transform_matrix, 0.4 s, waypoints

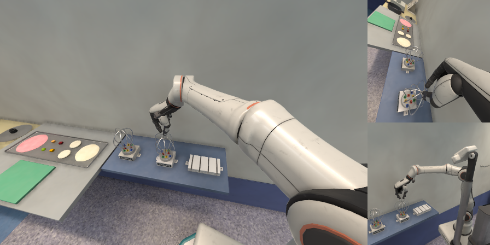R 406 477 254, 0 -1 -100, 32 95 -1, 2, tips 21 48 176, 23 81 177, 9 62 101, -14 57 88, -31 57 79. Base. Camera 20 192 690, 71 31 -63, 40 -92 0
matrix: -0.946 0.323 -0.002 0.406 0.323 0.946 -0.011 0.477 -0.002 -0.011 -1.000 0.254; gripper: 0.002; thumb: 0.021 0.048 0.176; index: 0.023 0.081 0.177; middle: 0.009 0.062 0.101; ring: -0.014 0.057 0.088; little: -0.031 0.057 0.079
base: 0.000 0.000 0.000

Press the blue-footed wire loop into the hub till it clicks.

matrix: -0.946 0.323 -0.001 0.376 0.323 0.946 -0.011 0.469 -0.003 -0.011 -1.000 0.321; gripper: 0.022; thumb: 0.021 0.036 0.176; index: 0.021 0.097 0.178; middle: 0.009 0.062 0.105; ring: -0.014 0.058 0.092; little: -0.030 0.056 0.082
